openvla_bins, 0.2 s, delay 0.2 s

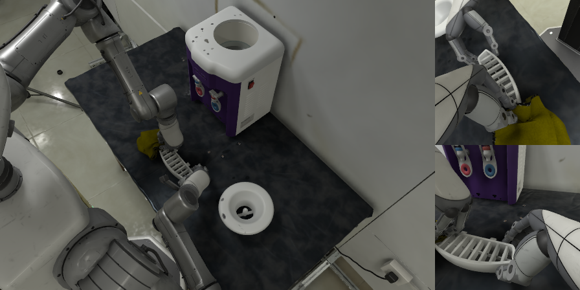R -102 109 1172, -37 5 93, 77 -54 34, 39, tips 14 22 134, 25 77 136, 7 77 136, -12 71 131. L -196 2 1210, -37 23 90, -57 -82 -2, 0, tips 16 -36 135, 26 -50 134, 6 -53 136, -11 -51 131. Base. Camera 1088, 1 -52 -85

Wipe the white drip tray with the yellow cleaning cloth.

128 128 128 128 128 128 58 128 128 128 128 128 128 128 128 128 128 128 128 123 132 125 128 128 128 0 128 128 128 128 128 128 128 128 128 128 128 128 128 128 128
